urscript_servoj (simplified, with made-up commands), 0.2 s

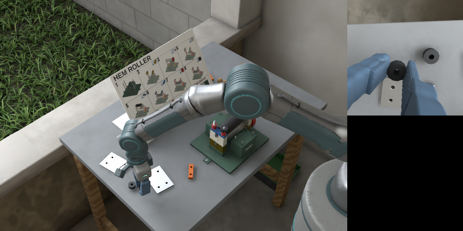R joints -41 55 76 0 49 145, 533 442 50, 0 0 -100, 97 -23 0, 23. Torso joints 193. Base. Camera -177 817 1189, 56 -42 -72, -62 -78 -3
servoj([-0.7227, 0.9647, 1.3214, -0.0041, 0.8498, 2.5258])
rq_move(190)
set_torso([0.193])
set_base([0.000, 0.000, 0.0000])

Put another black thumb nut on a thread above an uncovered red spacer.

servoj([-0.7013, 0.8883, 1.3863, -0.0027, 0.8608, 2.1401])
rq_move(255)
